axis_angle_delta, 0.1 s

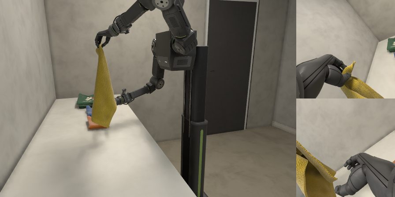R 470 -93 1008, 26 96 -7, 97 -26 0, 54, tips 12 6 104, 18 73 106, 3 73 105, -10 73 102, -23 75 92. L 504 0 1382, 32 -28 -91, -70 58 -42, 0, tips 17 -40 101, 18 -53 106, 2 -48 105, -11 -44 102, -23 -45 91. Base. Camera 592 1246 1372, -27 -93 -24, -96 28 -2

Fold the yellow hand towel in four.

right gripper: 5.4; thumb: 0.0 0.0 0.0; index: 0.0 -0.1 0.0; middle: 0.0 -0.1 0.0; ring: 0.0 -0.1 0.0; little: 0.0 0.0 0.0
left position: 0.0 0.0 0.0; thumb: 0.2 -2.7 -1.9; index: -0.2 2.5 -1.1; middle: 0.2 0.9 -0.5; ring: 0.0 0.0 0.0; little: 0.0 0.0 0.0
base: 0.0 0.0 0.0
